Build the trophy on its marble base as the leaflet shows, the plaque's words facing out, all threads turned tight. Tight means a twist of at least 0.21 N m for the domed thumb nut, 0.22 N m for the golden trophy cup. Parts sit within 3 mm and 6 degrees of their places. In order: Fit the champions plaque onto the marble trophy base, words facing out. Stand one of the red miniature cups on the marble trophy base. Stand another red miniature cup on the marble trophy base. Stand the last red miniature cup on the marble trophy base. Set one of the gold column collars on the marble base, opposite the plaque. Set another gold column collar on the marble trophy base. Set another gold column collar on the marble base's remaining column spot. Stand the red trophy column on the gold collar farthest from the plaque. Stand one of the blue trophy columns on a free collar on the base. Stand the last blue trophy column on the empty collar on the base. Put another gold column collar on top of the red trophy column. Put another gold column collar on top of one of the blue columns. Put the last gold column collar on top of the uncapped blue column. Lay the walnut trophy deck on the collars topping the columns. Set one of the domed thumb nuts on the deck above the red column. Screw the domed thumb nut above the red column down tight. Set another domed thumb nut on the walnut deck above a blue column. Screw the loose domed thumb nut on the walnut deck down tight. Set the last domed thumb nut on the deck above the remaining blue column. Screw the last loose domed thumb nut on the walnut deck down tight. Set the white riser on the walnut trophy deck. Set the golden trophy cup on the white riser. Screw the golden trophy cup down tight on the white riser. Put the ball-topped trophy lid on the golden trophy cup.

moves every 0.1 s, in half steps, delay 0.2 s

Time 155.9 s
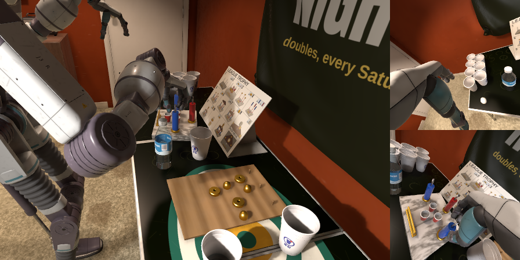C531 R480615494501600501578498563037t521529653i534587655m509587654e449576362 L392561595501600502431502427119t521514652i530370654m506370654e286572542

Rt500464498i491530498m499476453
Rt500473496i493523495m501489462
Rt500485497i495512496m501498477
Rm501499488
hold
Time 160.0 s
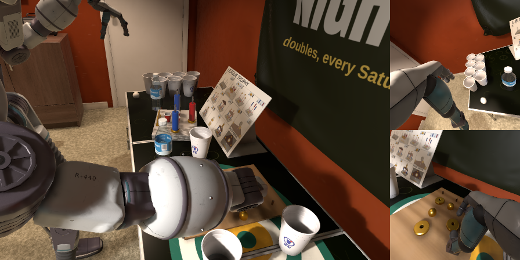C531 R540648391483594530584498554028t524524633i525592635m508554593e439552308 L392561594501600502431502428119t521514652i530370654m506370654e286572542

R500514502
R500506500
hold
Rt500501500i500499500
Rt500505500i501495500
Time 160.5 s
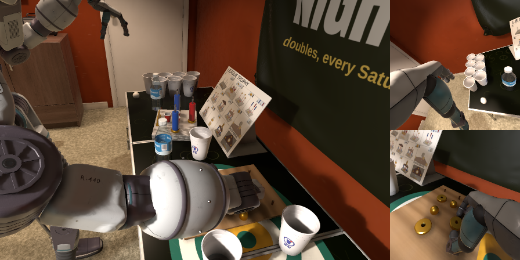C531 R540652393483594530584498554028t524524633i525592635m508554593e439555311 L392561595501600502431502427119t521514652i530370654m506370654e286572542

Rt500508500
Rt500505500i501495500
Ri500496500
Rt500498500i500499500
R500500500t500501499i500497499m500500497
Rt500504498i501495498m500499496
Rt500504499i500496499
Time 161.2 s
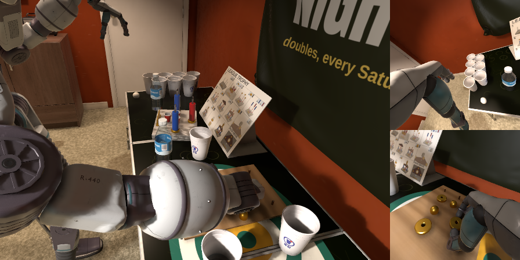C531 R540652393483594530584498554021t524528633i525587635m508554593e439555311 L392561595501600502431502427119t521514652i530370654m506370654e286572542

Rm500500496
Rt500502500i500497500m500500496
Rm500500496
Rm500500496
R500498500
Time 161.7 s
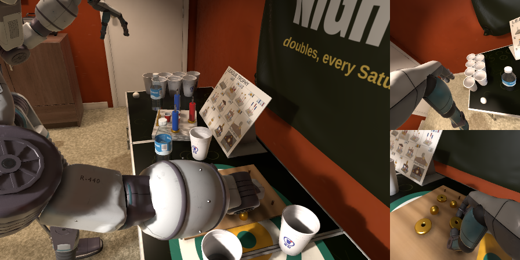C531 R539652393483594530584498554020t525530633i525586635m508554586e439555310 L392561595501600502431502427119t521514652i530370654m506370654e286572542

R500492502
R499480506m500501498
R491460525
R484444547
R476432574
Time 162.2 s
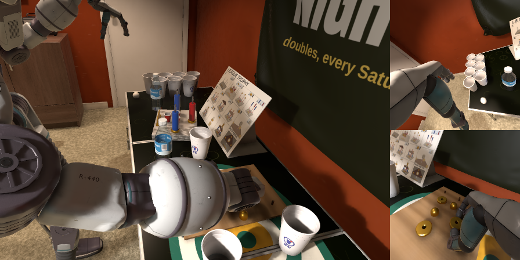C531 R539649394483594530584498554020t525530633i525586635m508555582e439554310 L392561594501600502431502427119t521514652i530370654m506370654e286572542

R471426595t500503499i501496498m500500499e518478495
R466426606t500504499i501495498m500501498e519486505
R465428608i501494498
R465428610t500505498
R465428608t500506498i501493498m500500499
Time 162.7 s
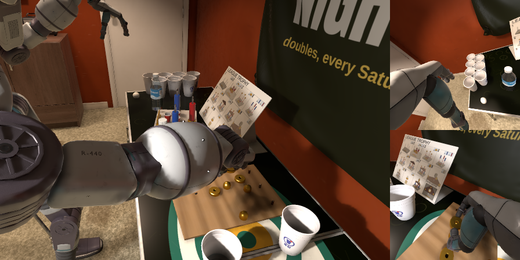C531 R532631416483594529584498554020t524530633i525586635m508556580e442548308 L392561595501600502431502427119t521514652i530370654m506370654e286572542

R467428610502500502500
R467430610
R465434610
R463438612500500500500e531524560
R462454616e532528572
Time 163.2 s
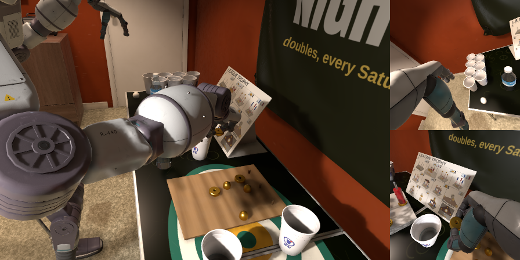C531 R523613444483594530584498554020t524530633i525585635m508556579e447553316 L392561594501600502431502427119t521514652i530370654m506370654e286572542

R463470620e528534583
R463478624e525538593
R459484625500502500500t501505499i501494498e522536600
R457488625t500503499i500496499m500500499
R461484627t500502499i500497499m501500500
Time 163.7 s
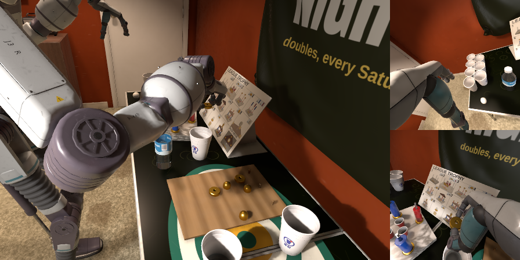C531 R513603476483594530584498554020t524530633i525585635m508556579e454561336 L392561594501600502431502427119t521514652i530370654m506370654e286572542

R459488625m500500501
R461490623m500500502e511520609
R467494608e507514596
R474502585t500503499i501495498e501512577
R481512553i501494498m500500499e495512547
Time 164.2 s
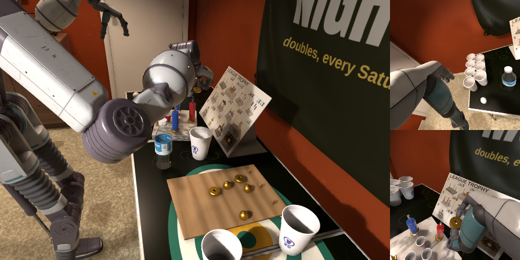C531 R502600508483594530585499553020t524530633i525586635m509556580e458568365 L392561595501600502431502427119t521514652i530370654m506370654e286572542

R491512525t500501500i501497499e495506523
R497508507m500499500
hold
Ri500497499m500500502
hold
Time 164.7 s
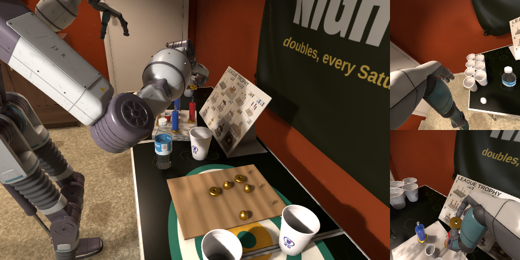C531 R499602518483594530585499553020t524530633i526586635m509555580e458570377 L392561594501600502431502428119t521514652i530370654m506370654e286572542

R500502500
R500516500
R500530500
R500536500
R500534500
R500528500
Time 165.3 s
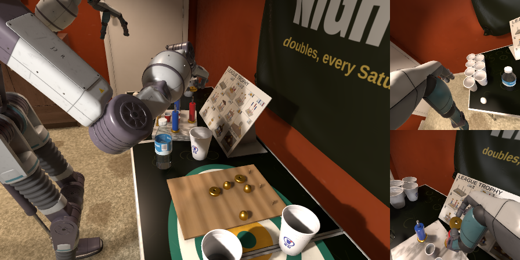C531 R499605518483594530585498553020t524530634i525586635m509556581e457571377 L392561595501600502431502427119t521514652i530370654m506370654e286572542

R500520500
R502510500
R502508500
R504506501
R502506502
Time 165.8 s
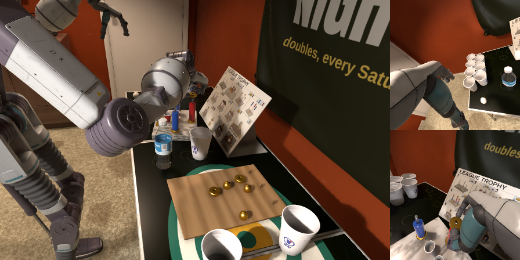C531 R499612518483594530585498553020t524530634i525586635m509556581e455573377 L392561595501600502431502427119t521514652i530370654m506370654e286572542

R500506500
R500508498
hold
R500502500
hold
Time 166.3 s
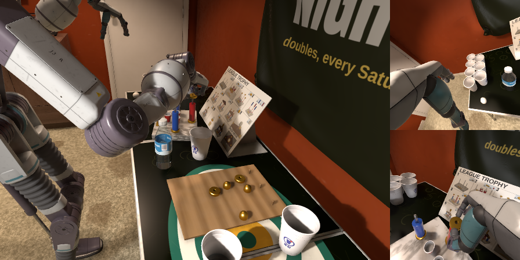C531 R500614518483594530585498553020t524530634i525586635m509556581e454574377 L392561595501600502431502427119t521514652i530370654m506370654e286572542

hold
R500516500
R500532500
R500540500e492508499
R500532500i500498500e496506499
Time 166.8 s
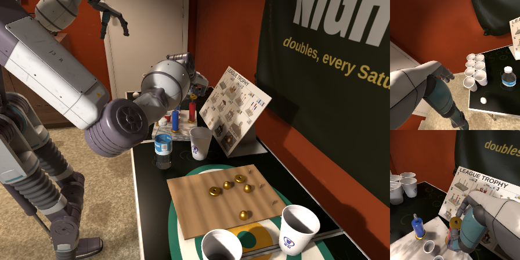C531 R500615518483594530585498553020t524530634i525586635m509556581e454574377 L392561595501600502431502427119t521514652i530370654m506370654e286572542

R500520500t500501500i500499500e496504499
Rt500499500i500501500e498502500
hold
Rt500499500i500501500
Rt500498500i500501500
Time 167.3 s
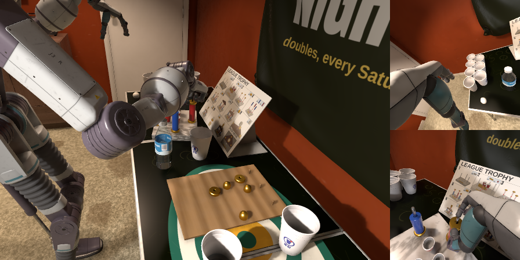C531 R499621518483594530585498553021t524529634i525587635m509556581e452575377 L392561595501600502431502427119t521514652i530370654m506370654e286572542

Rt500496500i499503500
Rt500495500i499504500
Rt500497500m500499503
Ri500502500m500499506
Rm500499508
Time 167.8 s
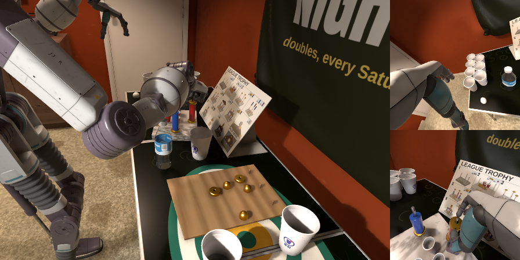C531 R499622518483594530585498553028t524524634i525591635m509556582e452576377 L392561595501600502431502427119t521514652i530370654m506370654e286572542

Rm500500507
Rm500500505
Rm500500503
Rm500500502
R500498498
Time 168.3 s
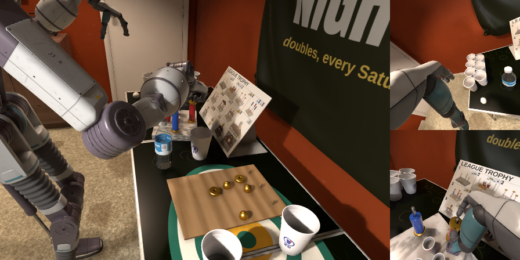C531 R499622518483594530585498553029t524524634i525592635m509554592e452576377 L392561595501600502431502427119t521514652i530370654m506370654e286572542

R502492498
R503484492500502500500i500501500
R506474469500506500500
R508470440500510500500
R515472407500514500500
R520478382500518500500e484492401
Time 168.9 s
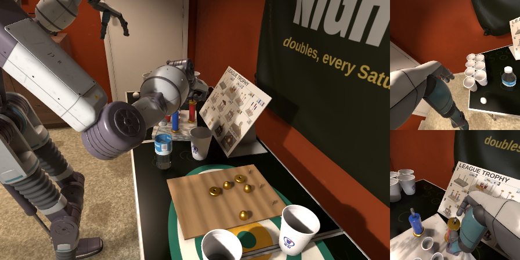C531 R500619516484594530586498551029t524524634i525592635m509554593e453575375 L392561595501600502431502427119t521514652i530370654m506370654e286572542

R522480370500520500500e481488392
R522480368500522500500e476484390
R521482366498522502500
R522482368498522502500
R524492369500520500500
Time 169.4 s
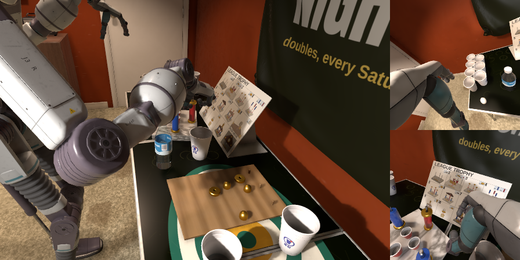C531 R505612486490594533593498536029t524524634i525593635m509554593e448573349 L392561594501600502431502428119t521514652i530370654m506370654e286572542

R522510370500520500500e460472403
R522530370498522500500e457472409
R521542374498522500500e452476418
R519556376500522502500e447480425
R521556376500522500500e450478430
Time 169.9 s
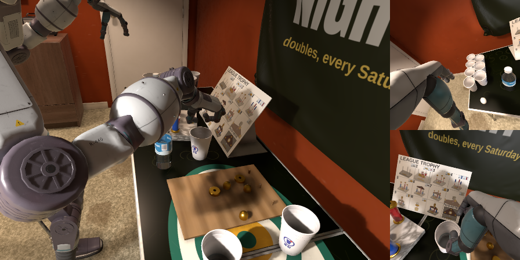C531 R512612452496594534598498518029t524524634i525593635m509554593e438567323 L392561594501600502431502428119t521514652i530370654m506370654e286572542

R523556374500522500500e451476436
R521556376498522500500e454478444
R520558386500520500500e457482456
R516566401500518498500e461490469
R512574430498512498500
